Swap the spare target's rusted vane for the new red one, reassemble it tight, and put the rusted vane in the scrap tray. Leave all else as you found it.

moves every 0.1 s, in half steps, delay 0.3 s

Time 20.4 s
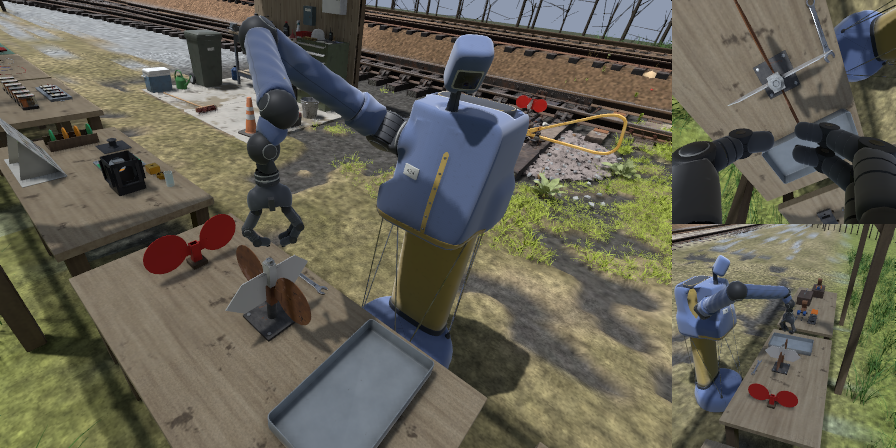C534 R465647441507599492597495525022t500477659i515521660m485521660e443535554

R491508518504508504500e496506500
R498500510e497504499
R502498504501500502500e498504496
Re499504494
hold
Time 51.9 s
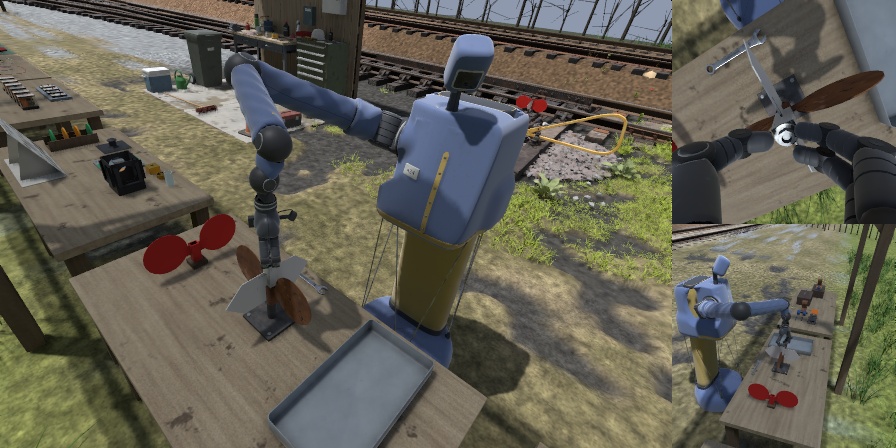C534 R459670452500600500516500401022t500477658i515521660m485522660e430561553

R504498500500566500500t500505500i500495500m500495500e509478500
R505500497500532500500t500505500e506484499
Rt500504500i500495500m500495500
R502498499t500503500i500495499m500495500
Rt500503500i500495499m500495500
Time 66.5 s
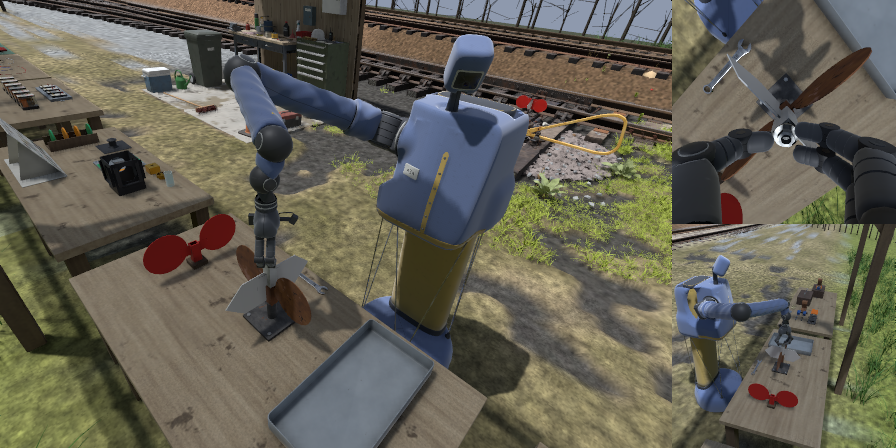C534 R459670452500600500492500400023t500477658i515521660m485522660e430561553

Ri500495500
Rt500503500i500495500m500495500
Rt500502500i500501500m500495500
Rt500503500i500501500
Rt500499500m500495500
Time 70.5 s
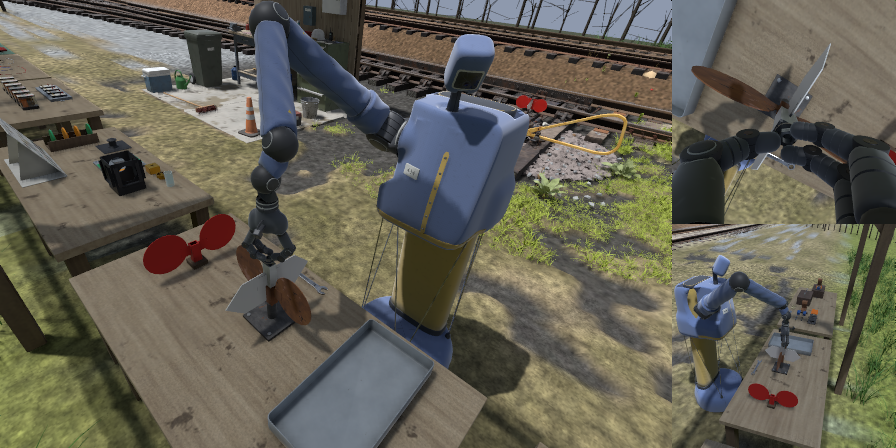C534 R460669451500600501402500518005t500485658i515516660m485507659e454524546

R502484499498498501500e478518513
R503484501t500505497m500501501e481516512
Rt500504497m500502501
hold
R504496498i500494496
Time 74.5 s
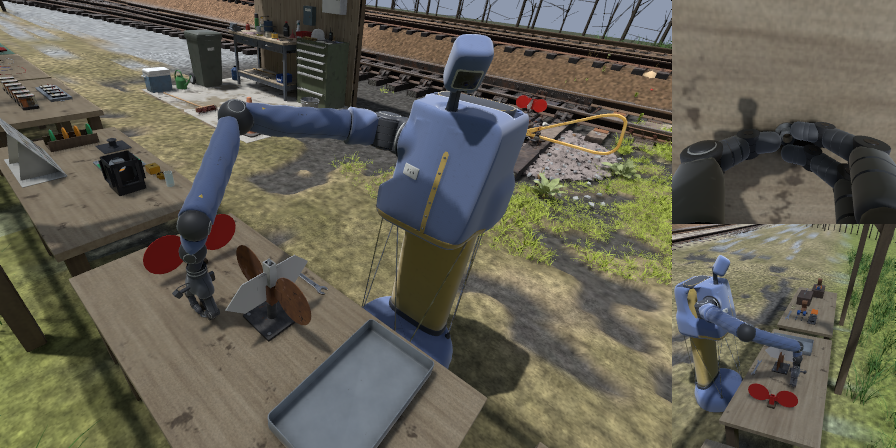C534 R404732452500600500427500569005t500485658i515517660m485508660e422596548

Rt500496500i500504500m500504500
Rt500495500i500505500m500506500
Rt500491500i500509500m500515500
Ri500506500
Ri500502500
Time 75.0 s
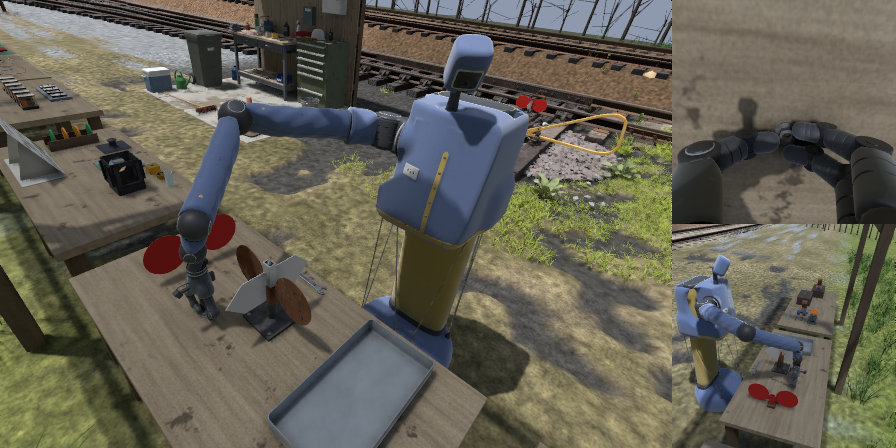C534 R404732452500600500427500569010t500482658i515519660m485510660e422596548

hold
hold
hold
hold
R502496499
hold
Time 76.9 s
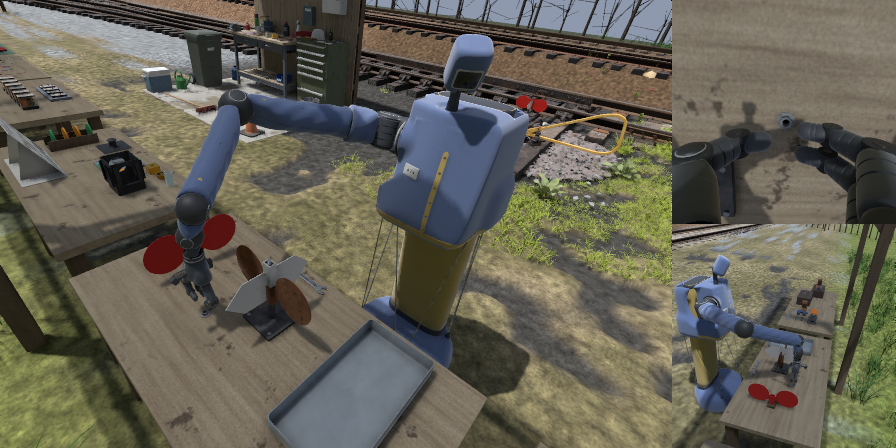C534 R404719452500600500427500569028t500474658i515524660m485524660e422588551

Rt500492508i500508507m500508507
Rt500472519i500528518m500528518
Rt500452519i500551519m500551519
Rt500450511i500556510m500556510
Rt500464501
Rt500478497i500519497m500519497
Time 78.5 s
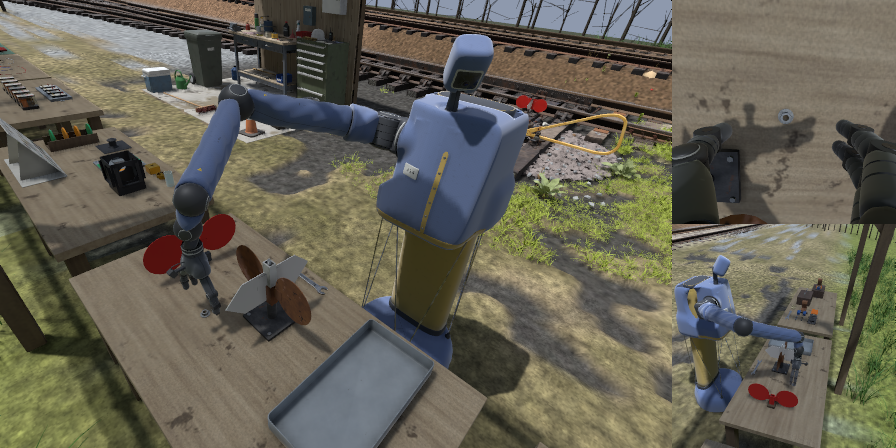C534 R404709452500600500427500569134t500420677i515577678m485577678e423583553

R506374499502502499500t500508500i500488500m500488500
R520374499500514500500t500508499i500488500m500488500e521442501
R538384499500528500500t500508499i500488500m500488500
R564406499502548499500t500509500i500488500m500488500
R584430499502566499500t500509500i500488500m500488500
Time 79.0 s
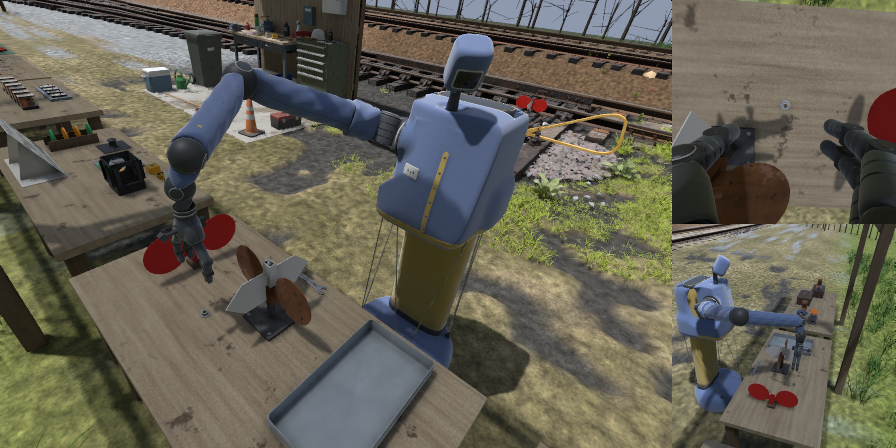C534 R404676452500600500428500569106t500431677i515560678m485559678e427566557

R592458497502574499500t500510500i500488500m500488500e510478497
R590480498502572499500t500510500i500488500m500488500e513472496
R591492500502570499500t500511500i500488500m500488500e508484494
R589496500499570498500t500512500i500495500m500495500e504496494
R587498500499570498500t500512500i500495500m500495500e510482493
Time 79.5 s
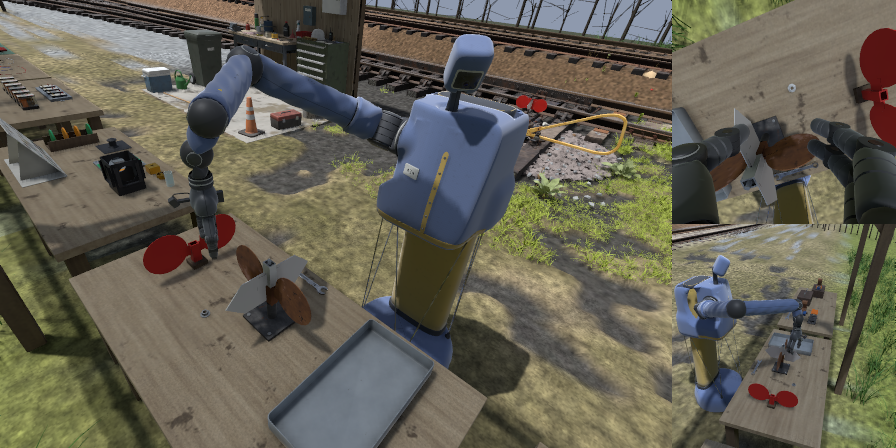C534 R420655452499600500467500594075t500445677i515542678m485542678e431556560

R589498499499570498500t500512500i500497500e510484488
R593500499499572498500t500503500i500499500m500499500e502502486
R591504500499572498500t500502499i500496499m500496499e499510485
R572522500501556497500t500505500i500499500m500499500e505496484
R551540499501540497500t500505500i500498500m500498500e514482482
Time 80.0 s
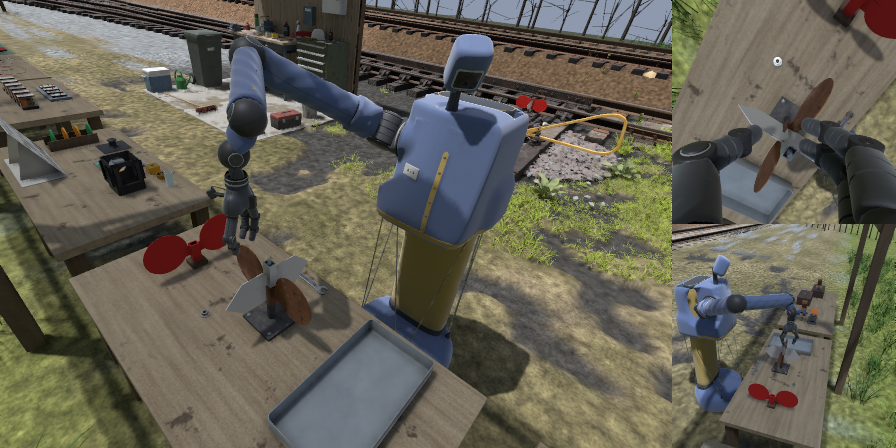C534 R443654451499600500530500595047t500462677i515531678m485531678e434550558

R527546500499520498500t500507499i500496499m500496499e513482485
R511538499t500500501i500500501m500500501e503498492
R503522501499502498500t500501500i500501500m500501500
hold
R503498501500500500500t500501500i500501500
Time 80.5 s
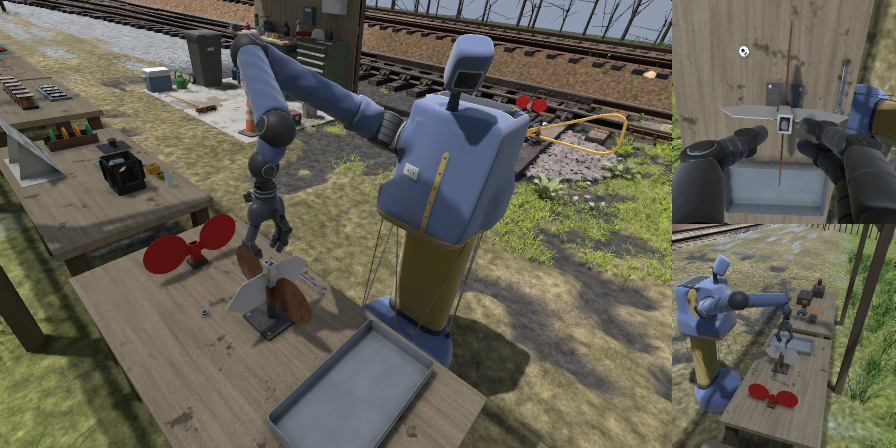C534 R459661451499600500568500573038t500468676i515528678m485528678e436546554

Rm500501500
R504496500
hold
hold
hold
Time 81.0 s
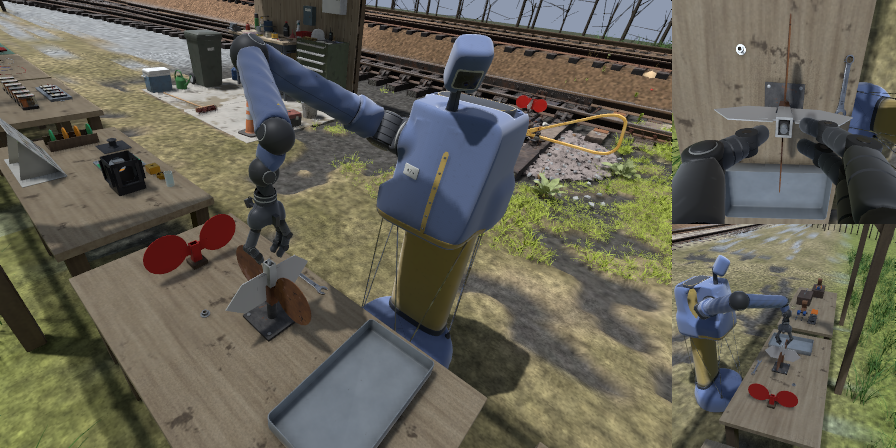C534 R459664451500600500569500572038t500469676i515529678m485529678e436547553

R503518501
R501538502
R501544502
R503534501
R504516500
hold
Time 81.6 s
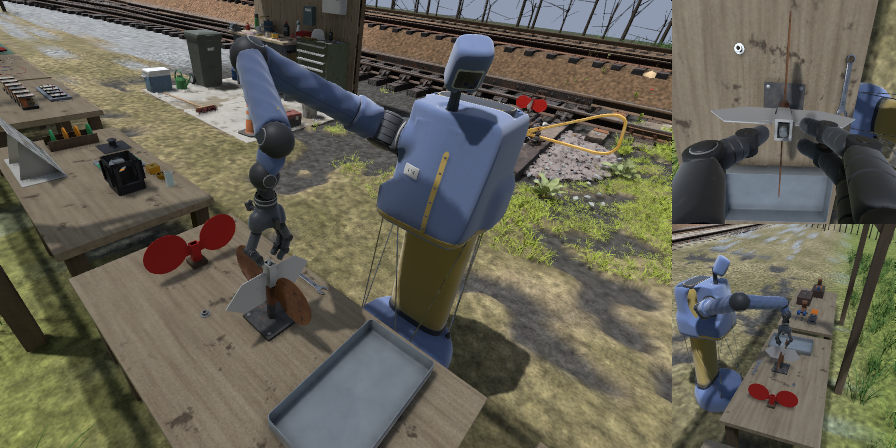C534 R459668452500600500569500573038t500469677i515529678m485529678e435549552

R503496501
Rt500504500i500496500m500497500
Rt500505500i500495500m500496500
Rt500505500i500495500m500496500
R504498498t500505500i500495500m500496500
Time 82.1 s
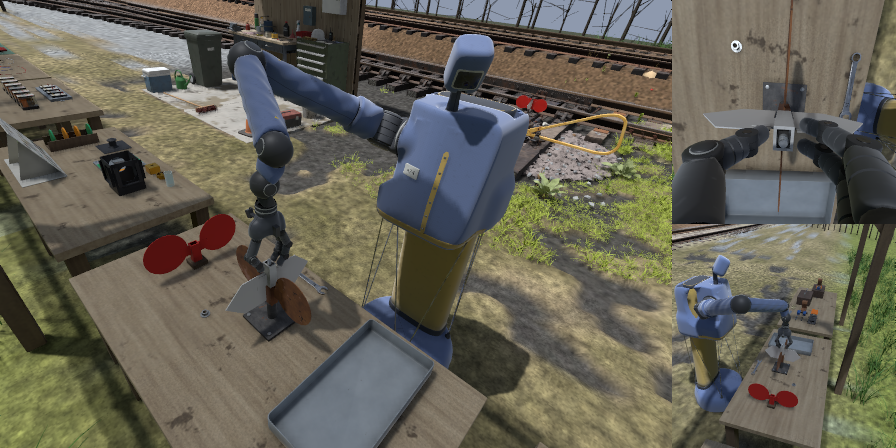C534 R459673452500600500569500573038t500469677i515529678m485529678e434552552

Rt500505500i500495500m500496500
Rt500505500i500495500m500496500
Rt500499500i500499500m500496500
R503498501t500501499m500501500
R503498501t500511496i500492497m500493498
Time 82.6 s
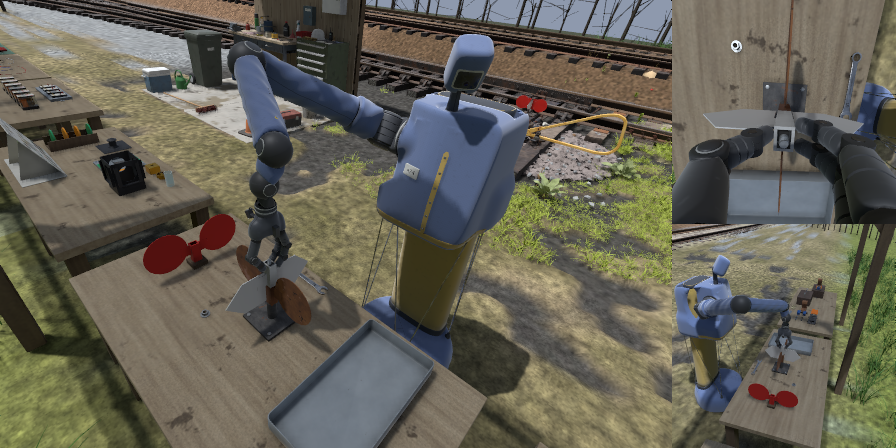C534 R459673452500600500569500573025t500476677i515523678m485524678e434552552

Rt500522491i500484494m500486495
Rt500528488i500479492m500480493
Rt500526488i500479492
Rm500481493
R503498501
Ri500479492
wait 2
R503486501
R503470501e507484505
R504444500e512470512
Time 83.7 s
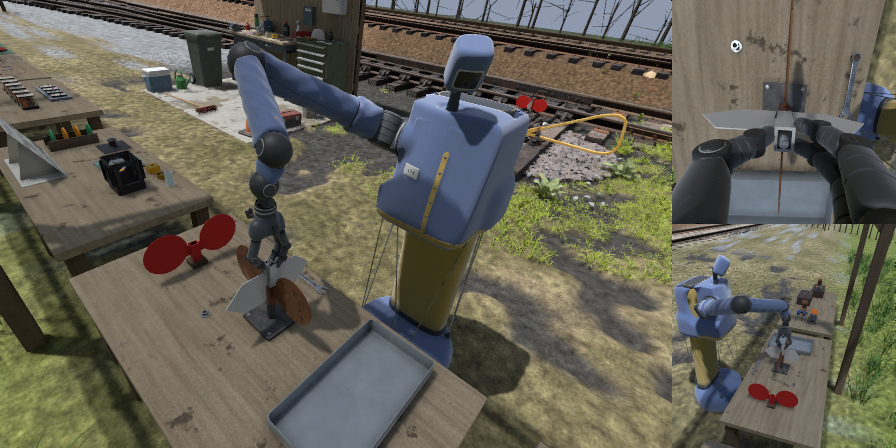C534 R459674452500600500569500573020t500479676i515521678m485521678e434553552

R504416500e517460516
R504388500e520452519
R504372498e528444520
R504366498e531442518
R504372498e536440514
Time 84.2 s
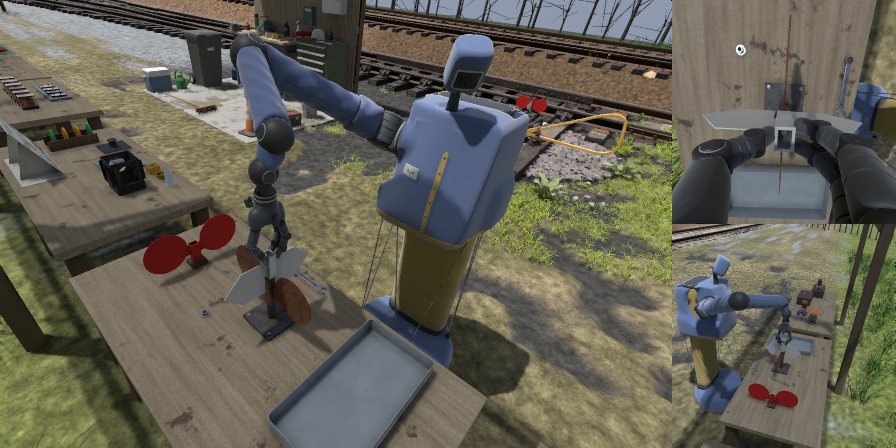C534 R459662452500600500569500573020t500479676i515521678m485522678e436547554

R505390493500504500500e549428505
R509412482500510500500e564418493
R518446455501528502500t500525489m500480492e559438462
R529474428501546502500e539478430
R534492407500558500500e525506405
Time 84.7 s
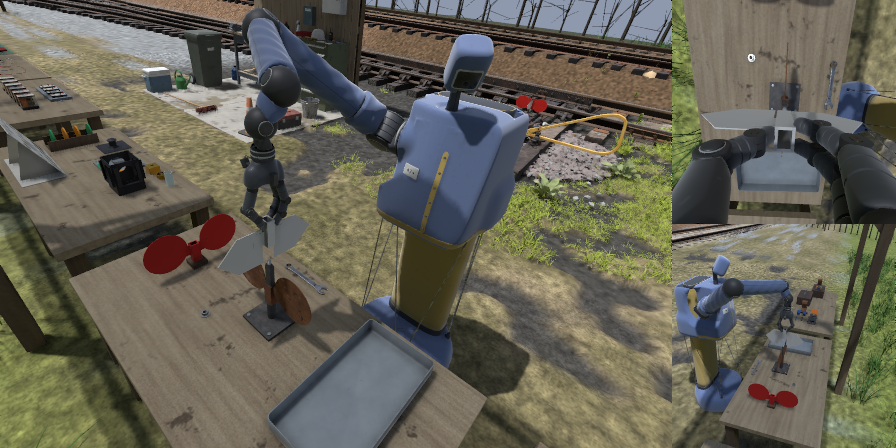C534 R459632451500600500570500571020t500479676i515521678m485522678e445530559

R535496400500564500500e533504404
R537494399498566501500e543496403
R542490399498566501500e542508404
R541492397498566501500e538520401
R539500398498566501500e550516402
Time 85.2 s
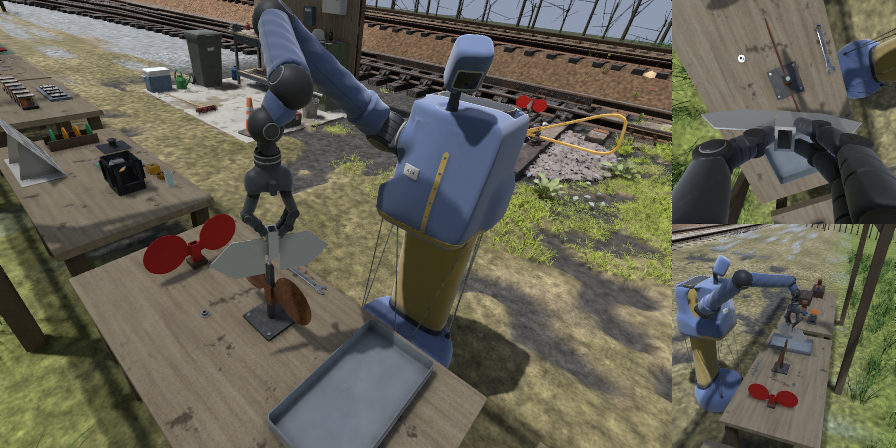C534 R466628429500600501595499531020t500479676i515521678m485522678e458522540

R537514395498566501500e549522400
R539532398498564501500e535546400
R534558407498556501500e518566406
R529578419498548501500e508578413
R524592435498540501500e501582426
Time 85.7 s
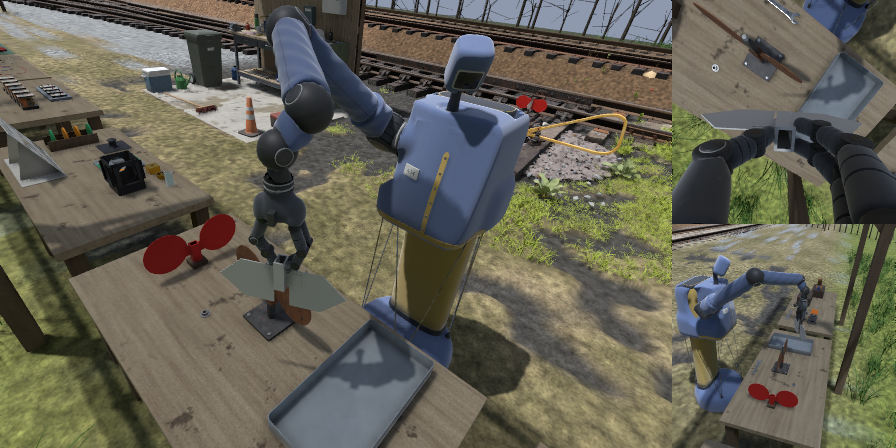C534 R476630402500600501596500472020t500479676i515521678m485522678e471525514

R523600446496532502500e497584435
R516608461496524502500e491582446
R512612474498516501500e488580457
R505608488498508501500e480576469
R503600496e479568479
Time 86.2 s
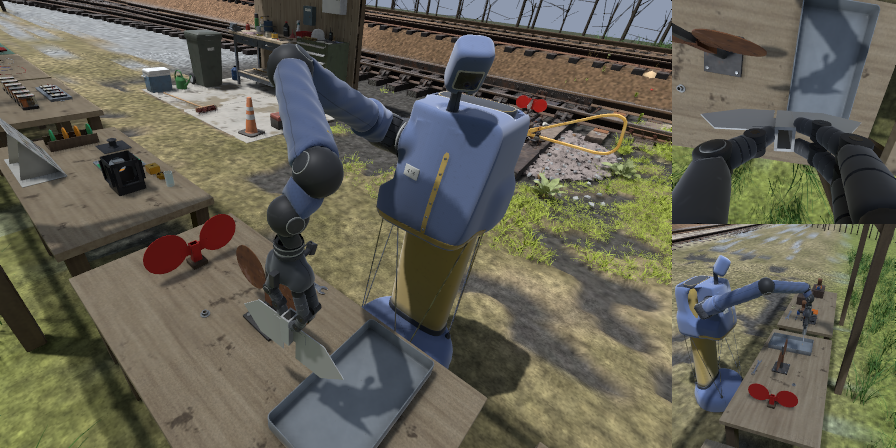C534 R482654383500600501578501437020t500479676i515521678m485522678e474544492

R503576501e484552486
R504548503e490536489
R504516503e496520493
R504500503e500510496
Re502506495
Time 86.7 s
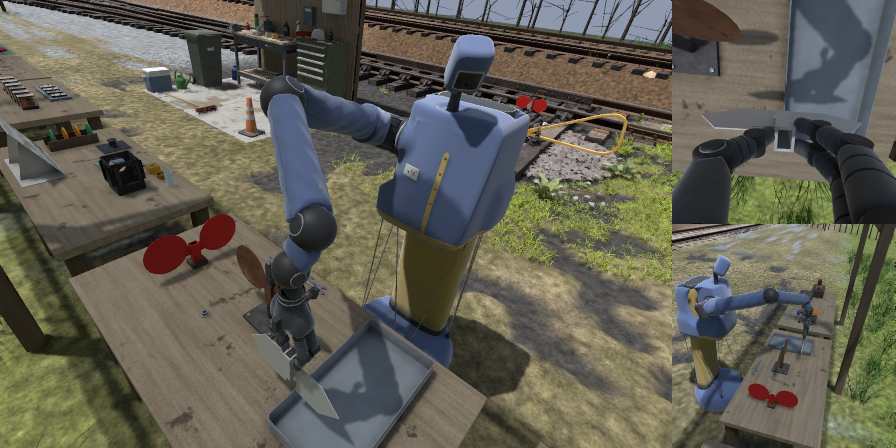C534 R483681380500600501574500433020t500479676i515521678m485521678e470561485

hold
hold
hold
hold
R503514501
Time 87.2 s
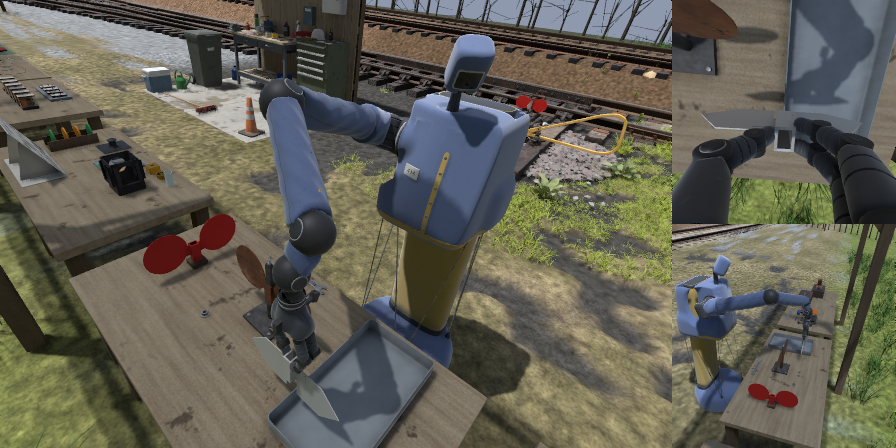C534 R483683380500600500574500433020t500479676i515521678m485521678e469563485

R502536504497500499500
R500550504
R500548504497500499500e488536495
R501536502e496528491
R505522502498500501500e496520496
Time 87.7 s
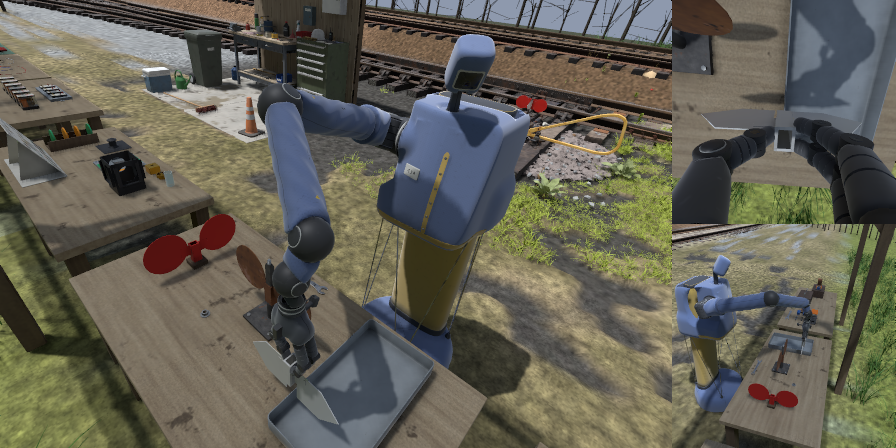C534 R483689380500600500574499433020t500479676i515521678m485521678e468566485

R512508510492500506500e487508509
R520504522485500514500e477496525
R528502531478500520500e475488530
R534504532475500521500e478484529
R534506532475500521500e486488521
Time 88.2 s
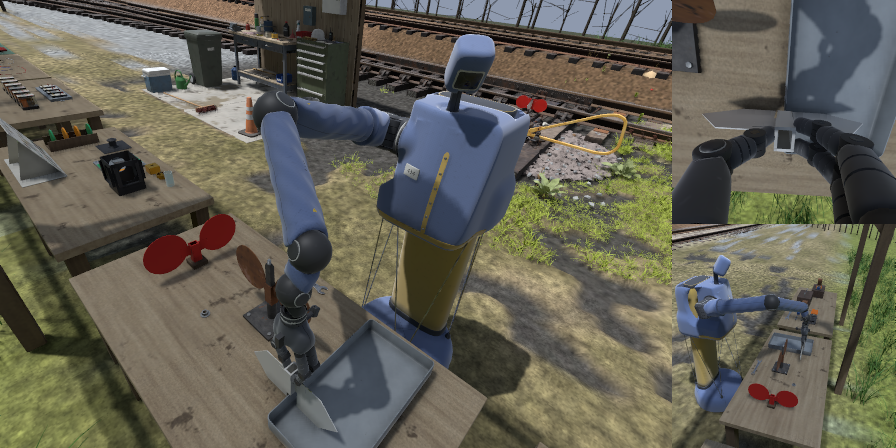C534 R484698382498600496574499433020t500479676i515521678m485521678e465571485

R531512531477500520500e493492512
R527510527480500519500
R522508522483500515500
R517508516487498511500
R512506512491498509500t500518492i500484494m500485494
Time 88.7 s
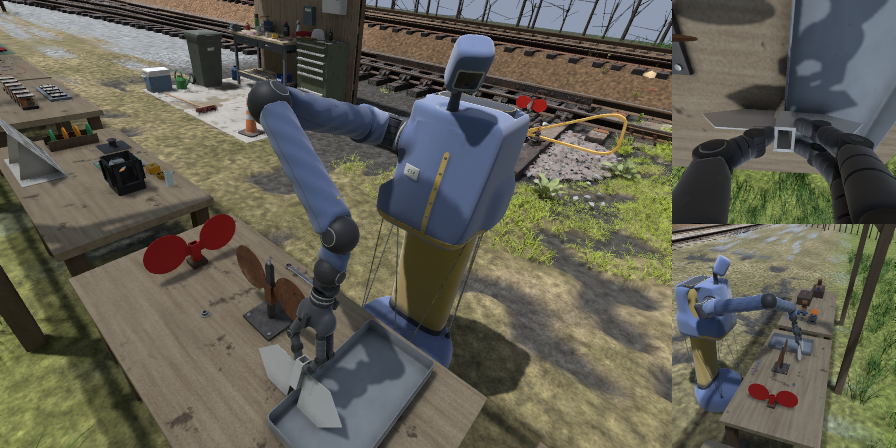C534 R491700390479594474575499433020t500479676i515521678m485521678e460566492

R508502507t500506498i500494498m500495498
Rt500499500i500501500m500501500
Rt500498500i500502500m500502500
Rt500497500i500503500m500503500
Rt500497500i500504500m500504500
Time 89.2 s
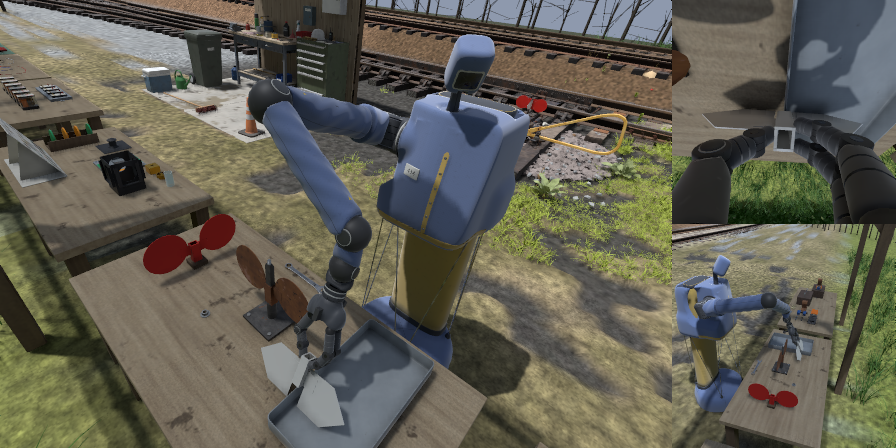C534 R493702393472590466575499434022t500478676i515522678m485522678e460566492

Rt500490500i500508500m500508500
Rt500492500
hold
hold
hold
hold
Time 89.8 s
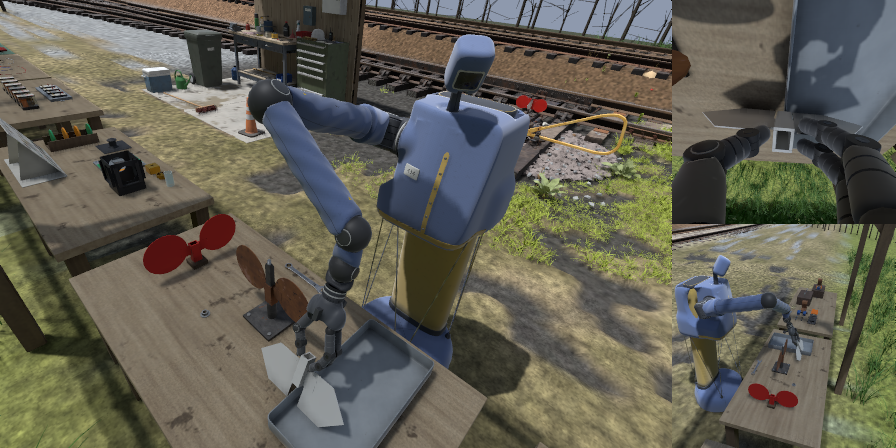C534 R493702393472590466575499434038t500469676i515530678m485530678e460566492

hold
R504496500
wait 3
R509474509
R518448518e504464513
R525416523e509442522
R527392522e511430532
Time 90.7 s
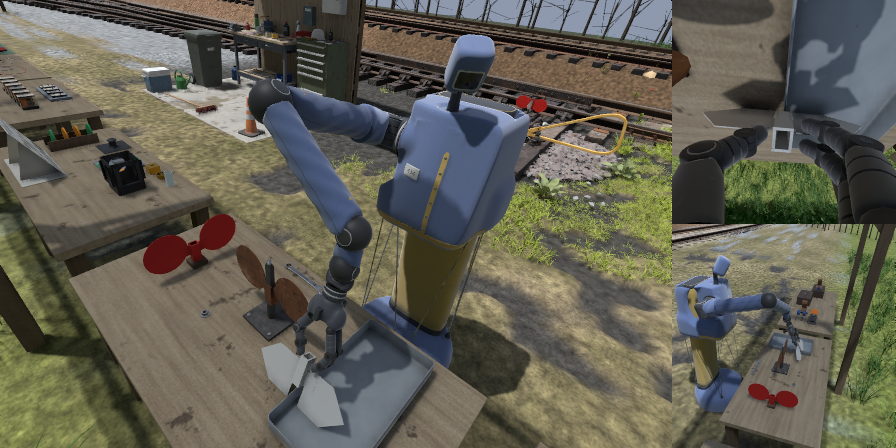C534 R494702393472590466575499434042t500467676i515532678m485531678e460566492

R517378516e511430539
R504374509502498499500e505432547
R486378518505486497500e483438573
R471390537509470496500e458450601
R454418561513452494500t500504499i500496499m500497500e434474624
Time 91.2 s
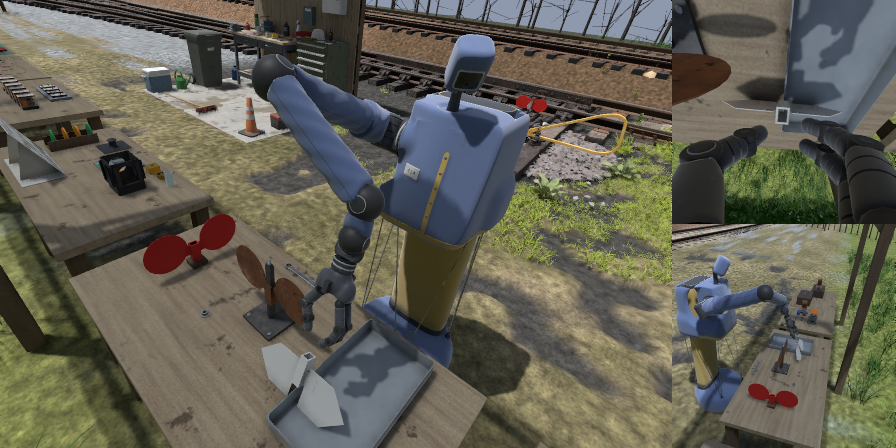C534 R498680398472589465575499434042t500467676i515532678m485531678e462550500

R445444574516440492500t500502500i500498500m500498500e428492629
R441470578519436493500t500505499i500495499m500496499e436504619
R442484578521434494500t500499500i500501500m500501500e450506598
R442494578523434497500t500499500i500501500m500500501e466502579
R443496575522434500500t500498501i500501501m500501501e479496562
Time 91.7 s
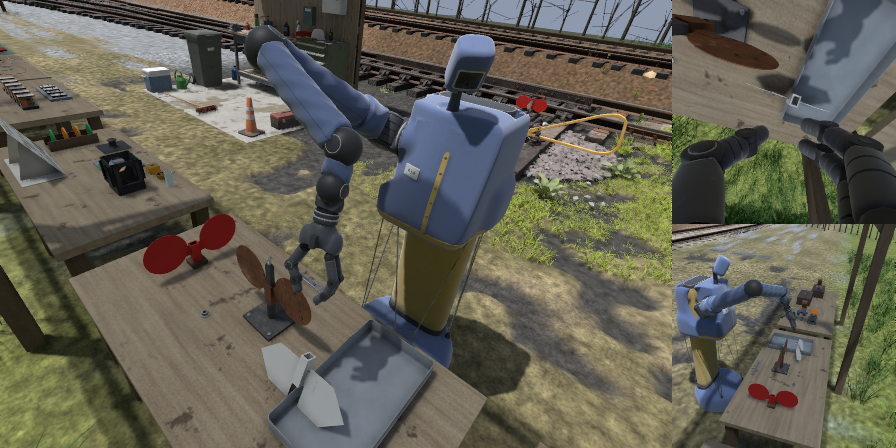C534 R490655409486593467592500461038t500469676i515530678m485530678e452538527

R442498578521432503500e491490549
R442496578521434505500e503480537
R443500579520434508500e511474526
R446502576519436511500e512476519
R451520569517442512500e492508511
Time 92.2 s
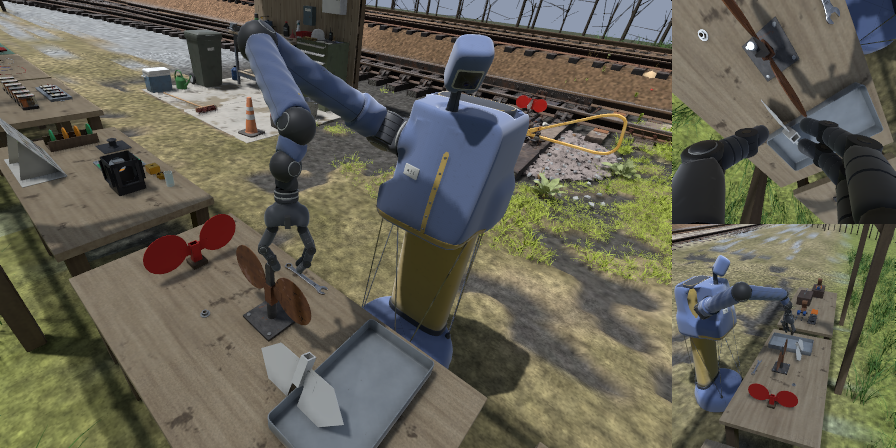C534 R474654430504598482598500521039t500469676i515530678m485530678e444536548

R461544557514452511500e482526500
R476574537510470506500e479536486
R490590516504486504500e479544475
R500598504e476552469
R503592501e474556470
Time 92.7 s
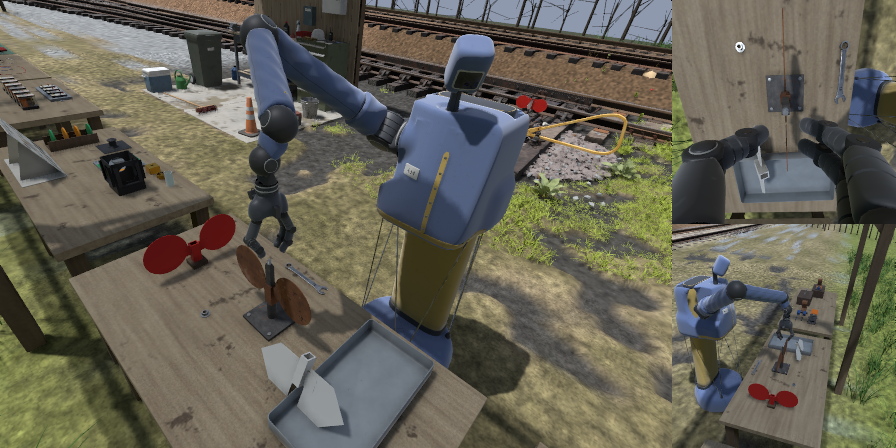C534 R461658449502600498573500568038t500469677i515529678m485530678e444535554

R505574502e469564482
R505550502e468564494
R503524501e478544500
hold
hold
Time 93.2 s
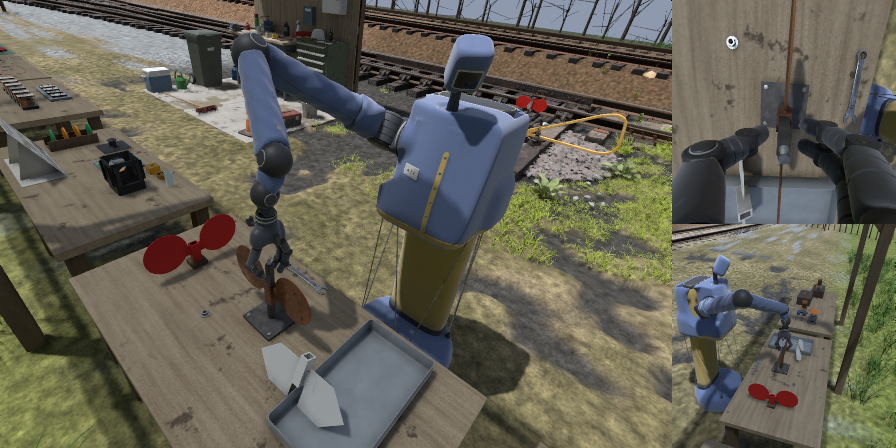C534 R459682451500600501569500573038t500469677i515529678m485530678e437547547

hold
R503498501
hold
hold
hold
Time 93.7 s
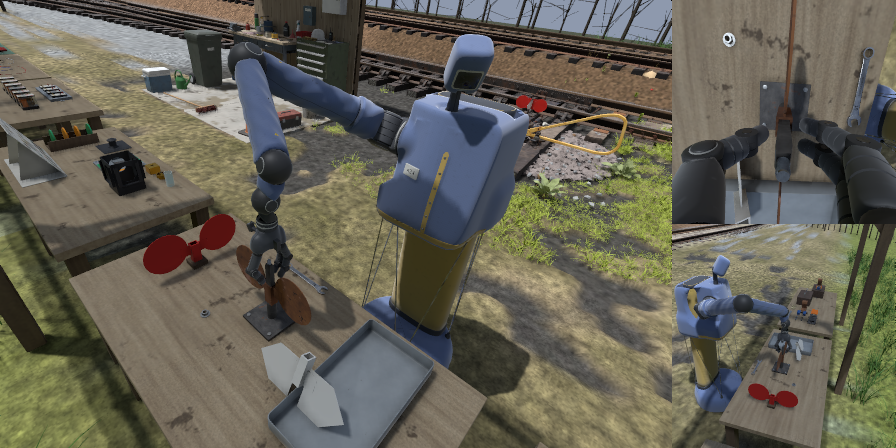C534 R459685452500600500569500573038t500469677i515529678m485530678e435552547

R503518501
R501538502
R499544503
R500532500
R503518501
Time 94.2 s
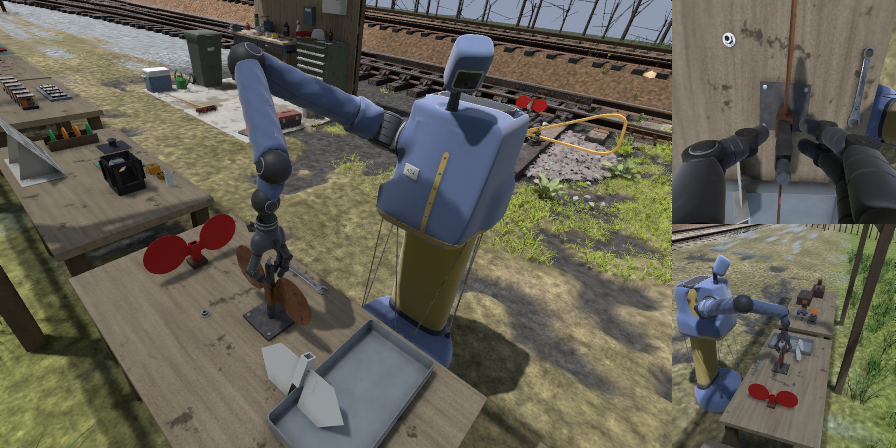C534 R459687452500600500569500573038t500469677i515529678m485530678e435553547

hold
hold
Rt500504500i500495500m500495500
Rt500505500i500494500
Rt500505500i500494500m500495500
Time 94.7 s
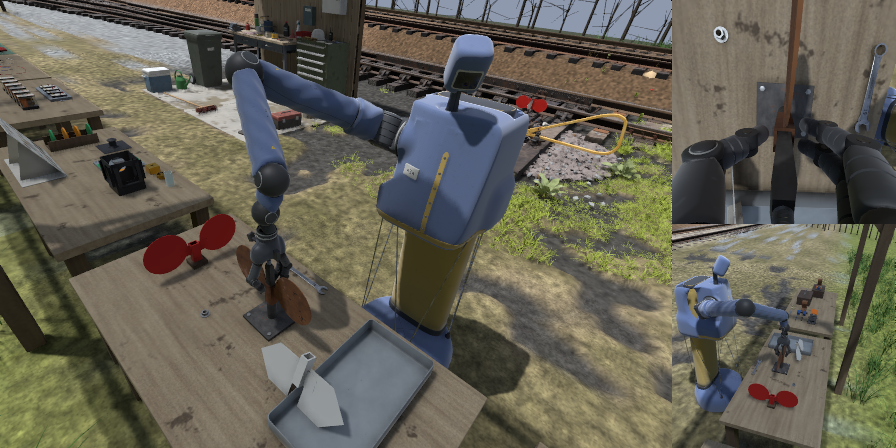C534 R459695452500600500569500573038t500469677i515529678m485530678e433558545

Rt500505500i500494500m500495500
Rt500505500i500494500m500495500
Rt500505500i500494500m500495500
Rt500501500i500499499m500494500
Rt500506498i500494498m500496499
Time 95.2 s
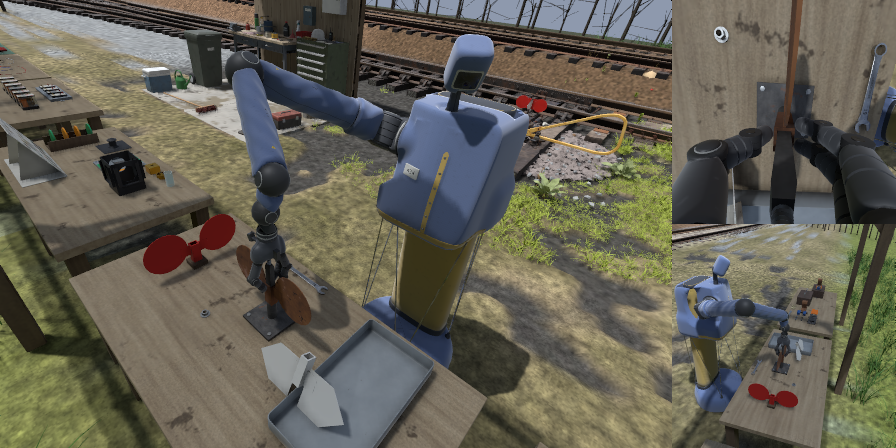C534 R459695452500600500569500573027t500474677i515523678m485524678e433558546

Rt500516494i500487495m500489496
Rt500526489i500480492m500482492
Rt500527487i500478491m500480491
R503498501t500527487i500478491m500480491
Rm500480492
R504498500
Rt500526488
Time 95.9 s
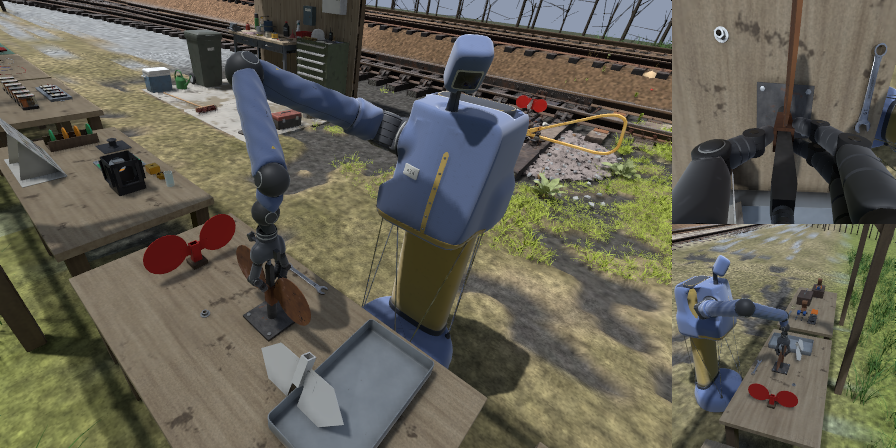C534 R459695452500600500569500573019t500478676i515520678m485520678e433558545

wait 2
R503486501
R503470501
R502442499e509470513
R504416498e516454519
R504384500e521444525
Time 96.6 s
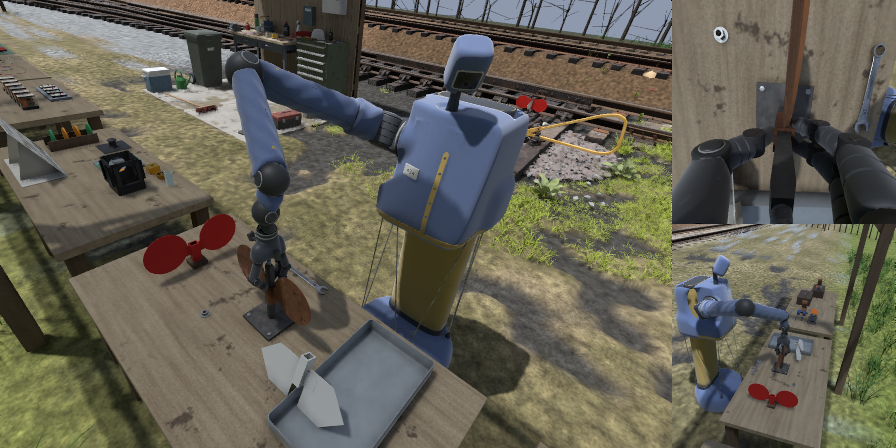C534 R459694452500600500569500573019t500478676i515520678m485520678e433558546

R504368500e524440531
R502360499e527436531
R504366498e528440526
R505378497500502500500e529446519
R510394493500506500500e529454510
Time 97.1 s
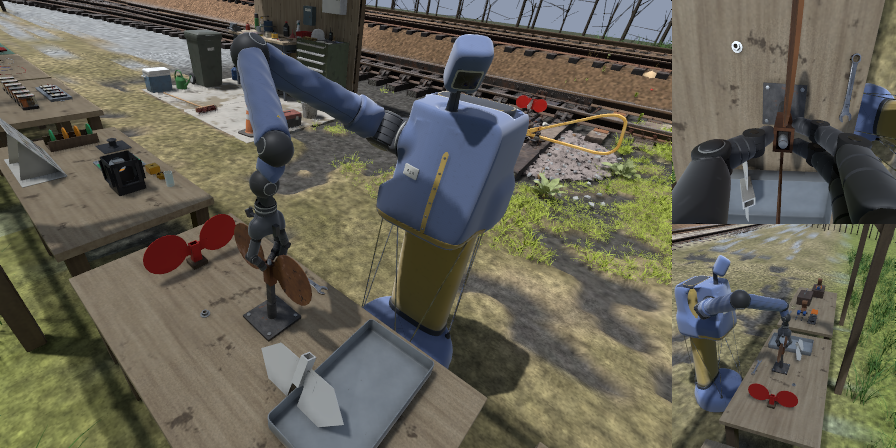C534 R459670452500600500569500573019t500478676i515520678m485520678e437546552

R528428475500516500500e525472483
R549460454500528500500e521490452
R571484431500540500500e522502422
R586492417500550500500e525506407
R593494414500554500500e529510401
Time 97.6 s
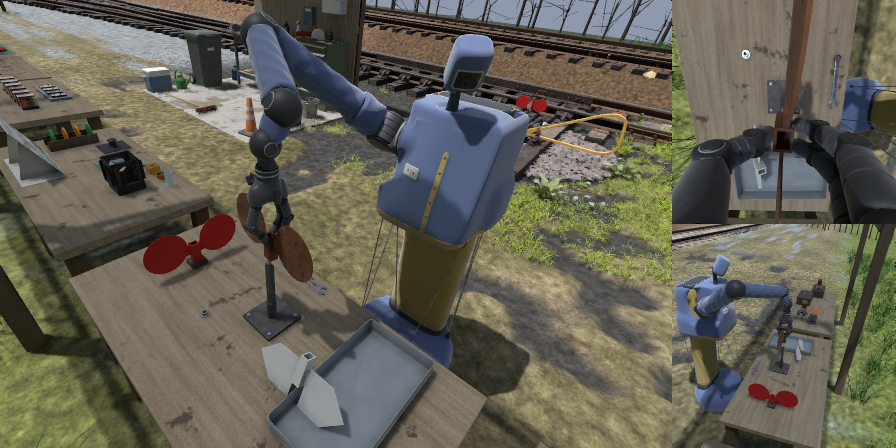C534 R462645449500600500574500567019t500478676i515520678m485520678e445533555

R594494415500554500500e532514402
R593496416497554499500e550496406
R593502414497552499500e559494406
R593508414498550501500e555510404
R590516415498548501500e546530404
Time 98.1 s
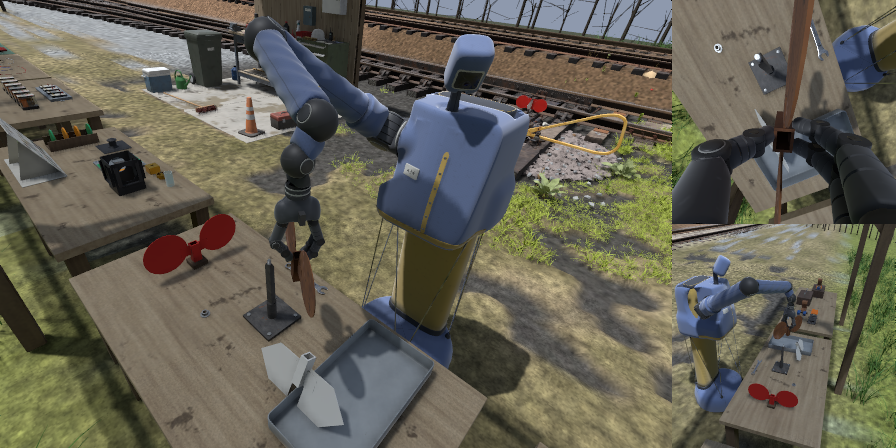C534 R484645427500600501596500527019t500478676i515520678m485520678e453533531

R588524416497546499500e544538405
R588528416497544499500e547542405
R589532418497542499500e551546405
R589532418497540499500e556550405
R587534419498540501500e568542411
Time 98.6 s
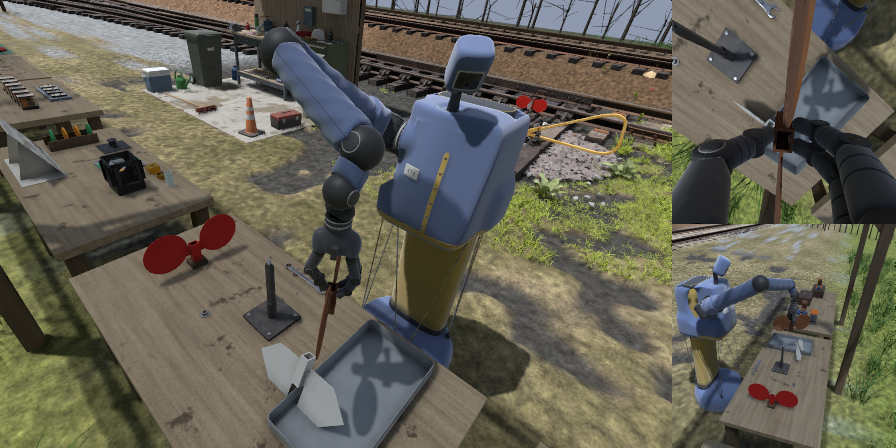C534 R508651404500600501598500482019t500478676i515520678m485520678e468537506

R585536420498540501500e582528417
R583548423498538501500e579538421
R572560433497534499500e563558424
R553584449497526499500e540574436
R532600466497518499500e520580450
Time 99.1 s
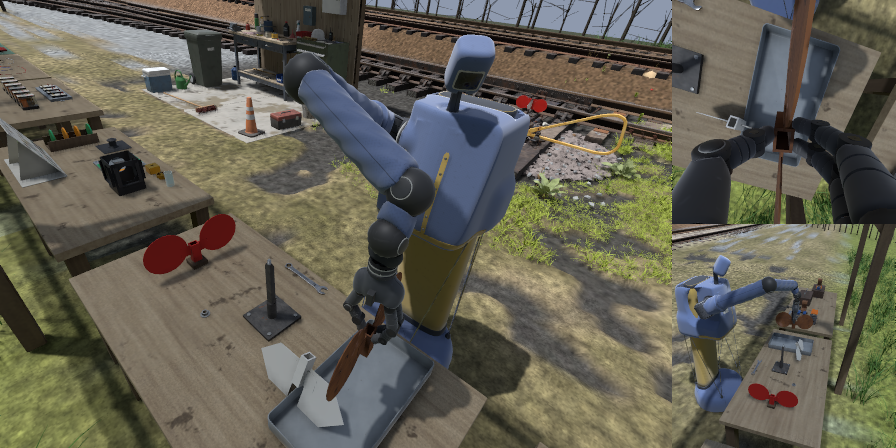C534 R530663382500600501585501447019t500478676i515520678m485520678e485547481

R515606486e499586462
R505600497e485584474
R499576503496500502500
R498548505
R500518504
